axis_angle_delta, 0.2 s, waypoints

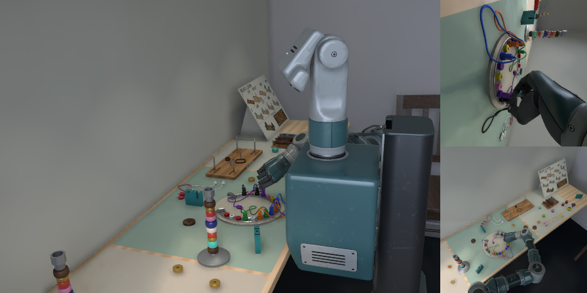R 359 -571 47, 75 -8 -66, 10 99 -1, 0, tips 18 39 106, 20 49 107, 7 45 62, -10 43 55, -22 42 51. Base. Camera -61 842 699, 35 -88 -32, -93 -35 -6

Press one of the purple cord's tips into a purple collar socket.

position: 0.0 0.0 0.2; rotation: 0.55 0.82 -0.14 0.2; gripper: 0.0; thumb: 0.2 1.6 -0.9; index: 0.3 -1.5 -1.0; middle: 0.0 0.0 0.0; ring: 0.0 -0.1 -0.1; little: 0.1 0.0 0.0
base: 0.0 0.0 0.0
